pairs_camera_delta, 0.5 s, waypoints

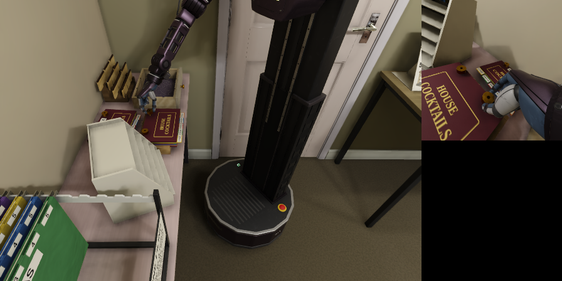R -256 -125 1029, 15 90 40, -90 30 -33, 11, tips 12 23 104, 13 55 105, 6 38 52, -9 36 47, -18 35 43. Base. Camera 1466, 3 -71 -70

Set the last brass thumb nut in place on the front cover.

position x=-1 y=+2 z=+3 grip=-11 thumb thumb_x=+1 thumb_y=+18 thumb_z=-6 index index_x=+3 index_y=-17 index_z=-6 middle middle_x=+0 middle_y=-1 middle_z=+1 ring ring_x=+1 ring_y=-2 ring_z=+1 little little_x=+1 little_y=-1 little_z=+0 | base forward=+0 left=+0 turn_left=+0.0
